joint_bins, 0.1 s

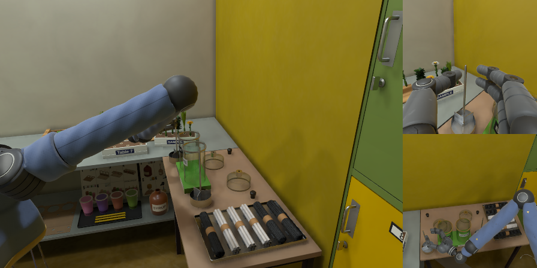R joints -54 133 31 125 16 -76 -158, 893 -320 1040, 98 -19 -3, -19 -98 0, 30, tips 0 -29 177, 15 24 178, -15 24 178. Torso joints 532. Base. Camera -431 -1077 1603, 84 37 -39, 39 -92 -2

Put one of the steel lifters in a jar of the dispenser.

128 128 128 128 126 128 130 32 128 131 128 128 128 128 128 128 128 128 128 128 128
